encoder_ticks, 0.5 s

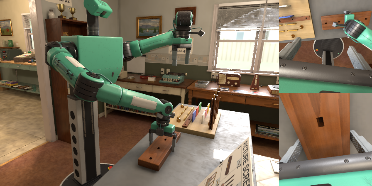R joints 76 10 -105 77 -102 70 -35, 593 19 19, 1 0 -100, 96 27 1, 110. L joints 111 36 -92 96 -72 98 -120, 585 165 433, 0 0 -100, 0 -100 0, 110. Torso joints 724. Base. Camera 1106 -704 527, -66 71 -25, 73 68 1
2910,2164,850,2926,893,2842,1652,110,3311,2463,999,3137,1226,3168,686,110,724,0,0,2048

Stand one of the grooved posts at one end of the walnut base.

2922,2172,860,2941,908,2857,1651,110,3311,2462,999,3136,1226,3168,685,110,723,0,0,2048
